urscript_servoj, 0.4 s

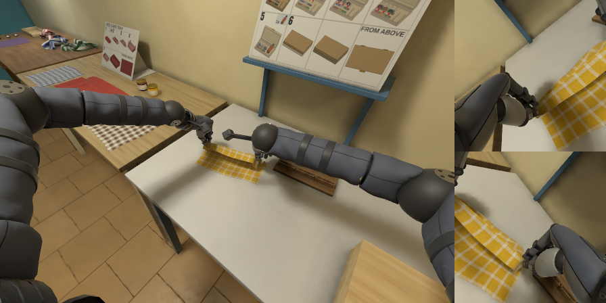R joints 79 10 -91 81 38 -73 78, 631 41 72, 10 0 -99, 99 3 10, 0, tips 13 39 125, 20 49 125, 3 51 125, -12 47 122, -27 49 110. L joints 101 45 -124 87 71 -27 41, 662 244 71, 9 -2 -100, -95 31 -10, 0, tips 16 -38 125, 22 -51 126, 5 -49 124, -13 -47 122, -28 -49 109. Torso joints 649. Base. Head 15 44. Camera 130 21 564, 69 18 -69, 26 -97 0
servoj([1.3748, 0.1800, -1.5906, 1.4211, 0.6556, -1.2746, 1.3632]) # right
rq_move(255) # right
set_thumb([0.013, 0.039, 0.125]) # right
set_index([0.020, 0.049, 0.125]) # right
set_middle([0.003, 0.051, 0.125]) # right
set_ring([-0.012, 0.047, 0.122]) # right
set_little([-0.027, 0.049, 0.110]) # right
servoj([1.7673, 0.7896, -2.1696, 1.5132, 1.2384, -0.4658, 0.7070]) # left
rq_move(255) # left
set_thumb([0.016, -0.038, 0.125]) # left
set_index([0.022, -0.051, 0.126]) # left
set_middle([0.005, -0.049, 0.124]) # left
set_ring([-0.013, -0.047, 0.122]) # left
set_little([-0.028, -0.049, 0.109]) # left
set_torso([0.649])
set_base([0.000, 0.000, 0.0000])
set_head([0.2595, 0.7681])

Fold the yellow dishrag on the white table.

servoj([1.3360, 0.1923, -1.6012, 1.4603, 0.6419, -1.2824, 1.3959]) # right
set_thumb([0.019, 0.070, 0.110]) # right
set_index([0.019, 0.035, 0.118]) # right
set_middle([0.004, 0.043, 0.121]) # right
servoj([1.7002, 0.8273, -2.1140, 1.5515, 1.1816, -0.5001, 0.7224]) # left
set_thumb([0.019, -0.068, 0.110]) # left
set_index([0.019, -0.033, 0.118]) # left
set_middle([0.005, -0.042, 0.121]) # left
set_ring([-0.013, -0.048, 0.122]) # left
set_base([0.000, 0.000, -0.0002])
set_head([0.2568, 0.7677])
